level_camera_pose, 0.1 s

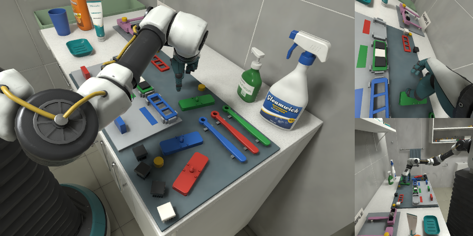R 21 406 560, 0 100 -1, 3 1 100, 48, tips 15 15 124, 24 78 125, 6 79 125, -10 40 66, -21 39 59. Base. Camera 485, 3 71 70, 100 -4 0
R505601390500600499503501600048t500500500i500500500m500500500r500500500l500500500 B500500500

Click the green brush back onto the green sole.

R515602386500600500480500598048m500499500
